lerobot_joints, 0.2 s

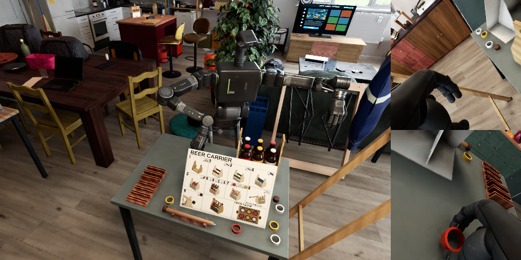R joints 85 57 -112 122 35 -83 116, 420 -282 32, 0 0 -100, 79 -61 1, 35, tips 15 22 124, 24 71 126, 6 72 125, -10 39 61, -21 39 55. L joints 88 68 -60 89 88 -79 0, 512 398 312, 1 0 -100, -94 34 0, 37, tips 15 -21 124, 24 -73 125, 6 -73 125, -10 -41 66, -21 -38 59. Torso joints 313. Base. Camera 1476 -379 993, -81 5 -59, 6 100 1
{"right_j1.pos": 84.7, "right_j2.pos": 56.6, "right_j3.pos": -112.1, "right_j4.pos": 122.1, "right_j5.pos": 35.4, "right_j6.pos": -83.2, "right_j7.pos": 116.1, "right_grip.pos": 36, "right_thumb_x.pos": 15.2, "right_thumb_y.pos": 22.0, "right_thumb_z.pos": 124.3, "right_index_x.pos": 23.6, "right_index_y.pos": 71.1, "right_index_z.pos": 125.6, "right_middle_x.pos": 5.9, "right_middle_y.pos": 72.2, "right_middle_z.pos": 125.3, "right_ring_x.pos": -9.8, "right_ring_y.pos": 39.5, "right_ring_z.pos": 60.6, "right_little_x.pos": -20.6, "right_little_y.pos": 39.3, "right_little_z.pos": 54.7, "left_j1.pos": 87.5, "left_j2.pos": 68.3, "left_j3.pos": -59.8, "left_j4.pos": 89.3, "left_j5.pos": 87.7, "left_j6.pos": -79.1, "left_j7.pos": -0.1, "left_grip.pos": 39, "left_thumb_x.pos": 15.1, "left_thumb_y.pos": -20.9, "left_thumb_z.pos": 124.2, "left_index_x.pos": 23.6, "left_index_y.pos": -73.2, "left_index_z.pos": 125.3, "left_middle_x.pos": 6.3, "left_middle_y.pos": -72.9, "left_middle_z.pos": 125.2, "left_ring_x.pos": -9.7, "left_ring_y.pos": -40.6, "left_ring_z.pos": 66.0, "left_little_x.pos": -20.9, "left_little_y.pos": -38.5, "left_little_z.pos": 59.3, "t1.pos": 312.8, "forward.pos": 0.0, "left.pos": 0.0, "turn_left.pos": 0.0}

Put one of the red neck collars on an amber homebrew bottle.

{"right_j1.pos": 89.3, "right_j2.pos": 53.4, "right_j3.pos": -109.3, "right_j4.pos": 121.4, "right_j5.pos": 41.9, "right_j6.pos": -86.4, "right_j7.pos": 113.9, "right_grip.pos": 20, "right_thumb_x.pos": 16.1, "right_thumb_y.pos": 34.9, "right_thumb_z.pos": 121.8, "right_index_x.pos": 22.8, "right_index_y.pos": 63.8, "right_index_z.pos": 124.2, "right_middle_x.pos": 5.9, "right_middle_y.pos": 64.9, "right_middle_z.pos": 123.3, "right_ring_x.pos": -9.9, "right_ring_y.pos": 40.0, "right_ring_z.pos": 57.9, "right_little_x.pos": -20.7, "right_little_y.pos": 39.3, "right_little_z.pos": 53.3, "left_j1.pos": 87.6, "left_j2.pos": 68.2, "left_j3.pos": -59.8, "left_j4.pos": 89.2, "left_j5.pos": 87.7, "left_j6.pos": -79.2, "left_j7.pos": -0.1, "left_grip.pos": 39, "left_thumb_x.pos": 15.0, "left_thumb_y.pos": -21.1, "left_thumb_z.pos": 124.2, "left_index_x.pos": 23.3, "left_index_y.pos": -74.0, "left_index_z.pos": 125.1, "left_middle_x.pos": 6.3, "left_middle_y.pos": -72.8, "left_middle_z.pos": 125.3, "left_ring_x.pos": -9.8, "left_ring_y.pos": -40.6, "left_ring_z.pos": 66.1, "left_little_x.pos": -20.6, "left_little_y.pos": -38.5, "left_little_z.pos": 59.4, "t1.pos": 312.6, "forward.pos": 0.2, "left.pos": -0.1, "turn_left.pos": 0.0}
